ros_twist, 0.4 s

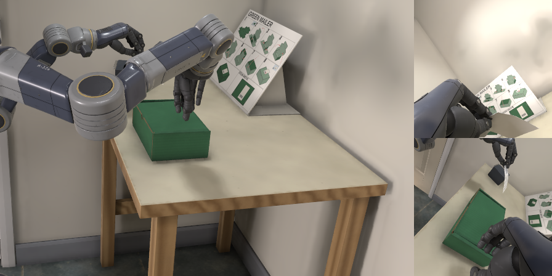R 541 -170 953, 0 0 -100, 6 100 0, 31, tips 15 24 125, 21 70 126, 4 70 126, -12 70 121, -27 72 109. L 522 195 996, 78 14 -62, -61 -6 -79, 0, tips 15 -41 124, 22 -50 126, 4 -54 125, -12 -47 121, -27 -49 109. Base. Camera 148 -1256 1389, 36 84 -40, 93 -35 9

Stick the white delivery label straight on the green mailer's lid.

right_twist: {linear: {x: 0.000, y: 0.000, z: 0.000}, angular: {x: 0.00, y: 0.00, z: 0.00}}
right_gripper: {position: 0.030}
right_thumb: {thumb_x: 0.000, thumb_y: 0.000, thumb_z: 0.000}
right_index: {index_x: 0.000, index_y: 0.000, index_z: 0.000}
right_middle: {middle_x: 0.000, middle_y: 0.000, middle_z: 0.000}
right_ring: {ring_x: 0.000, ring_y: 0.000, ring_z: 0.000}
right_little: {little_x: 0.000, little_y: 0.000, little_z: 0.000}
left_twist: {linear: {x: 0.026, y: -0.215, z: -0.012}, angular: {x: -0.01, y: -0.28, z: 0.10}}
left_gripper: {position: 0.000}
left_thumb: {thumb_x: 0.000, thumb_y: 0.000, thumb_z: 0.000}
left_index: {index_x: 0.000, index_y: 0.000, index_z: 0.000}
left_middle: {middle_x: 0.000, middle_y: 0.000, middle_z: 0.000}
left_ring: {ring_x: 0.000, ring_y: 0.000, ring_z: 0.000}
left_little: {little_x: 0.000, little_y: 0.000, little_z: 0.000}
cmd_vel: {linear: {x: 0.000, y: 0.000}, angular: {z: 0.000}}
